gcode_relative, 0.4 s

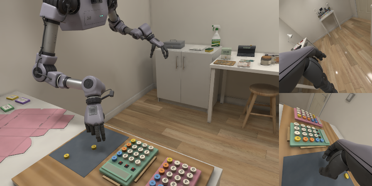R 338 -452 77, 0 -1 -100, 53 -85 1, 28, tips 15 25 124, 22 69 125, 5 68 125, -11 40 66, -27 38 59. L 325 365 202, 0 0 -100, -100 0 0, 96, tips 15 12 123, 26 -105 124, 5 -106 125, -16 -106 122, -40 -102 103. Base. Camera 800 -1012 588, -39 82 -42, 91 40 -8

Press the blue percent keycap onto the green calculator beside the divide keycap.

T1 G91 G1 X-63.5 Y56.0 Z-10.6 A-0.1 B-0.2 C2.8 S28.5
